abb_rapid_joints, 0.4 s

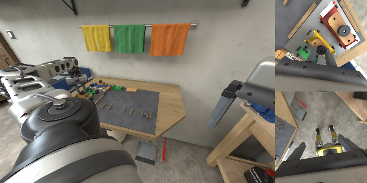R joints 120 10 -78 103 -57 98 -81, 278 29 281, 0 0 -100, 0 -100 0, 110. L joints 85 117 -90 60 94 -87 -163, 71 751 73, 0 0 -100, -97 26 0, 29. Torso joints 412. Base. Head 56 32. Camera 90 74 426, 47 70 -54, 83 -56 0
T_ROB_R: MoveAbsJ [120.1,9.9,-78.1,103.0,-56.9,98.3,-81.2], vmax, fine, tool0;
T_ROB_R: g_MoveTo 110.0;
T_ROB_L: MoveAbsJ [84.9,117.0,-90.5,59.5,94.4,-86.7,-162.5], vmax, fine, tool0;
T_ROB_L: g_MoveTo 28.7;
Set_torso [412.0];
Set_base [0.0,0.0,0.0];
Set_head [56.0,32.4];

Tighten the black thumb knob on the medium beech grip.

T_ROB_L: MoveAbsJ [84.8,117.0,-90.3,59.7,94.4,-86.7,-162.4], vmax, fine, tool0;
T_ROB_L: g_MoveTo 43.7;
